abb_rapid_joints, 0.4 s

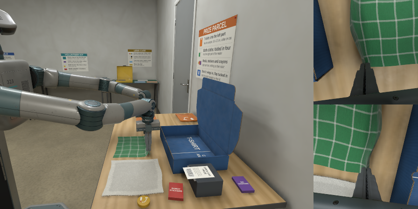R joints 76 2 -84 54 -106 85 -39, 734 18 802, 2 0 -100, 100 0 2, 2. L joints 77 31 -87 70 -100 82 -51, 733 251 800, 2 0 -100, -100 0 -2, 2. Torso joints 678. Base. Camera 655 -872 1302, 13 96 -26, 99 -14 1
T_ROB_R: MoveAbsJ [76.1,2.3,-83.7,53.8,-105.8,85.4,-38.9], vmax, fine, tool0;
T_ROB_R: g_MoveTo 2.0;
T_ROB_L: MoveAbsJ [77.2,31.4,-86.9,70.3,-100.1,81.9,-50.8], vmax, fine, tool0;
T_ROB_L: g_MoveTo 2.1;
Set_torso [678.1];
Set_base [0.0,0.0,0.0];

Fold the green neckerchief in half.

T_ROB_R: MoveAbsJ [76.3,9.9,-83.9,78.6,-113.8,87.0,-22.1], vmax, fine, tool0;
T_ROB_R: g_MoveTo 0.0;
T_ROB_L: MoveAbsJ [78.0,40.5,-86.9,91.4,-107.6,78.9,-37.8], vmax, fine, tool0;
T_ROB_L: g_MoveTo 3.3;
Set_torso [679.0];
Set_base [0.1,0.3,0.0];
